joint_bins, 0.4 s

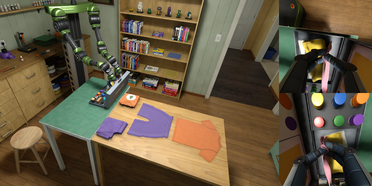R joints -5 38 57 12 -56 160, 751 -148 892, 0 0 -100, -93 -36 0, 0, tips 0 -5 142, 12 6 144, -12 6 145. L joints -24 34 63 -29 -69 -132, 685 9 892, 0 0 -100, 93 36 0, 0, tips 0 4 142, 12 -8 145, -12 -7 144. Torso joints 658. Base. Camera 1859 -1161 1895, -48 66 -58, 78 62 6

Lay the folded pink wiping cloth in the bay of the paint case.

128 128 125 129 130 127 0 128 128 128 128 128 128 128 128 128 128 127 127 128 129 129 0 128 128 128 128 128 128 128 128 128 128 128 128 128
